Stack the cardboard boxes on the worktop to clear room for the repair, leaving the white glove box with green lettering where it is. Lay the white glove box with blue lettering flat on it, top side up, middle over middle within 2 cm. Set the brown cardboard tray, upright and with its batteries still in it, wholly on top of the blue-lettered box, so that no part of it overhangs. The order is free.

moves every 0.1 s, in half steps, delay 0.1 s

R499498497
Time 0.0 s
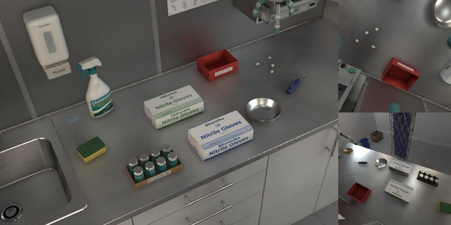C543 R586718607500600500410500456142t500418647i571541647m429541647e636647564

Rt500498499i502501499m498501499
Rt500490495i509505495m491505495
Rt500481488i518510489m482510489
Rt500476483i521513484m479513484
Rt500481485i517510486m483510486
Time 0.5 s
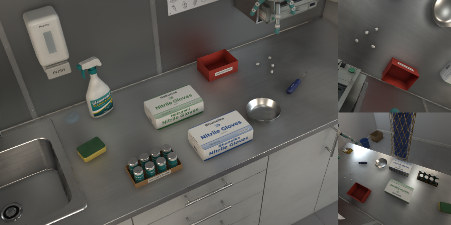C543 R586718608500600500410500456142t500405639i582547641m418547641e636647564

hold
Rt500497496
Ri502501498m498501498
R499498495t500501501i500499500m500499500
R487500479499500502500t500512510i489494508m511494508
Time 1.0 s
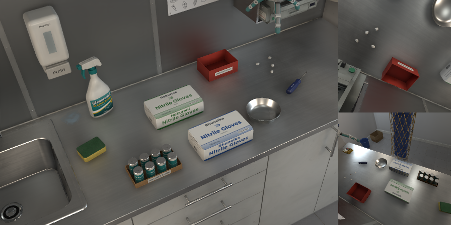C543 R586718608500600500410500456142t500391627i595555629m405555629e636647564

R467504453500500504500
R446512425498500508500t500511509i489494508m511494508
R434518406497500510500t500512508i492495506m508495506
R428526396494500510500t500505504i494496505m506496505
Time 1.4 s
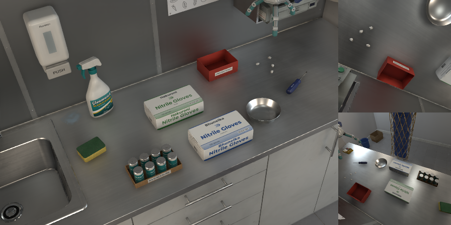C543 R581720600497600499410497456142t500403637i584549637m416549637e635652559

R427528394494500510500t500505503i495497504m505497504
R432538394494500510500t500500499i498499501m502499501e486542457
R436548394494500510500t500507503i491495505m510495505
R443554398494500510500t500501500i495497502m505497502
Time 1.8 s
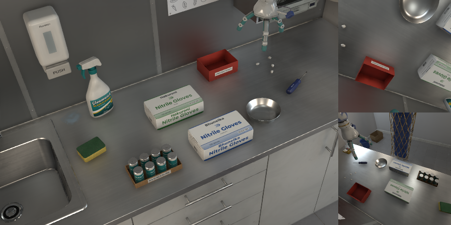C543 R569725582491600496411490456142t500409641i579545641m421545641e632660551

R442560400494500510500t500507503i488493505m512493505
R446566402494500510500t500499500i503502499m497502499
R448572401494500510500
R457566415496498511500
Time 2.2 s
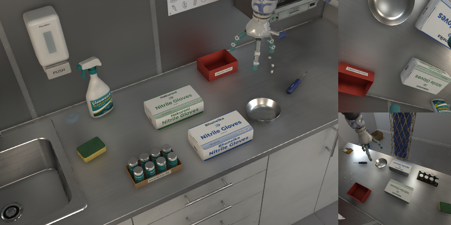C543 R560734568486599493411485456142t500414643i571541645m430541645e630667545

R469544441e490560462
R483524465e488560465
R490516481e482564467
R494518483499500502500e482558471
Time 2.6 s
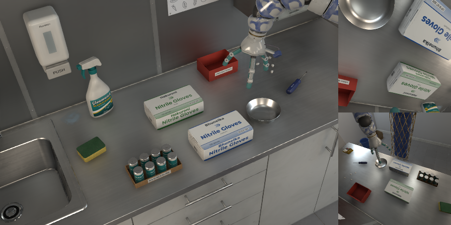C543 R554743556482598491413480456142t500411642i577545643m423545643e628679537

R495514485e485546473
R494514483e484538472
R492514482499500502500e484534475
R491512483e482532476
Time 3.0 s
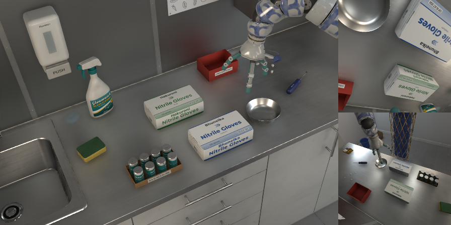C543 R553746554481598491413478456142t500411642i577545643m423545643e626686532

R494514483e484530475
R492514482e484526475
R493512484e485522478
R491516479499500502500e485528473
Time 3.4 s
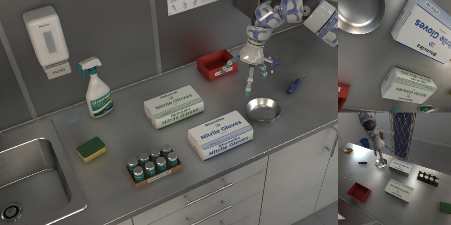C543 R552749551480597490413478456142t500411642i577545643m423545643e623691527

R488530468498500503500e481542461
R485544459e477554443
R481550452498500503500e473558434
R478556446500500504500e466564423
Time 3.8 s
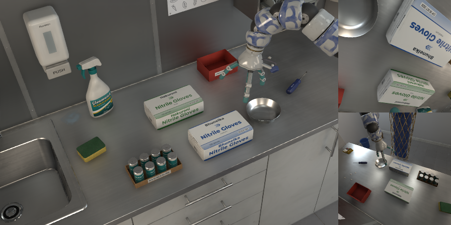C543 R550754546478597489413476457142t500411642i577545643m423545643e620698519

R479564440499500506500e465572413
R480568438497500505500e468576412
R483562446497502505500e470570427
R488546461e480550451
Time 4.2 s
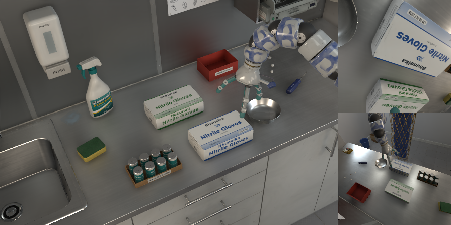C543 R546765537475596487414472457142t500411642i577545643m423545643e615711505

Re488528472
hold
hold
hold
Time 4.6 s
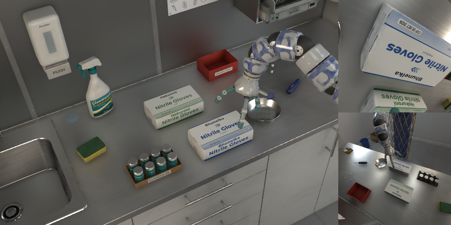C543 R545769533474596487414471458142t500411642i577545643m423545643e613714501

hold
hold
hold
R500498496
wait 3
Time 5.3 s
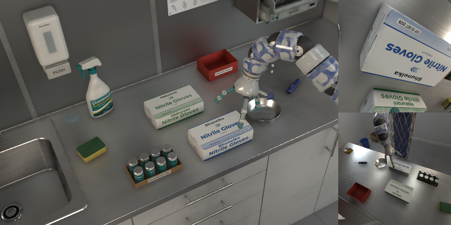C543 R545769533474596487414471458142t500411642i577545643m423545643e613714501

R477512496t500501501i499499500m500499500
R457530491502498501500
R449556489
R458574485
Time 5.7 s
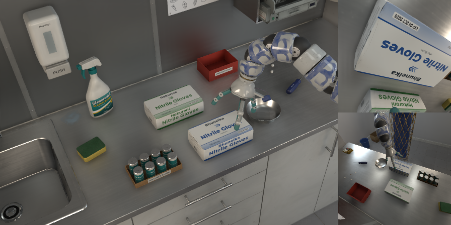C543 R540773532474596487414471457142t500412643i576544643m424544643e612715505

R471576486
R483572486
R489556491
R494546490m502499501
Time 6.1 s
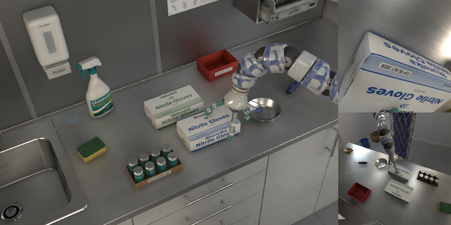C543 R535784531473595488415470457142t500412643i576544643m418549639e612720506

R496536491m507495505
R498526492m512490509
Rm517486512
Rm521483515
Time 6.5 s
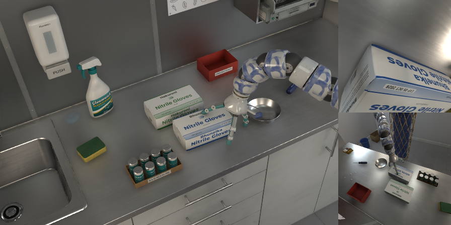C543 R535787531470595490416468457142t500412643i576544643m410555633e613723504

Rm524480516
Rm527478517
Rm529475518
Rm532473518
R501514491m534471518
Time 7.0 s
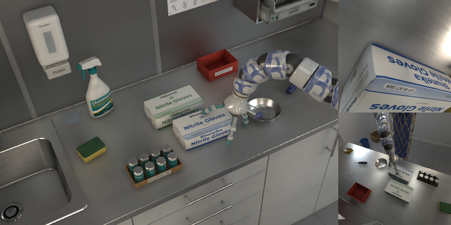C543 R535787531469595490416468457142t500412643i576544643m412554634e613723503

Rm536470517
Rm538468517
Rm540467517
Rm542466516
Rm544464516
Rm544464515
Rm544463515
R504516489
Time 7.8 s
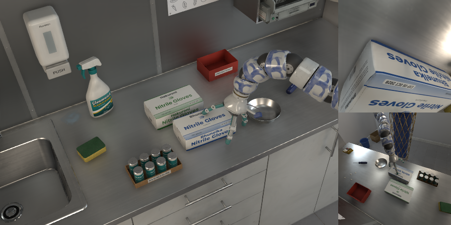C543 R534786532468594491416467456142t500412643i576544643m415550637e613723503

R504498489490502485500
R504476489488504481500m543464514
R500454500486506480500
R494446515488506481500
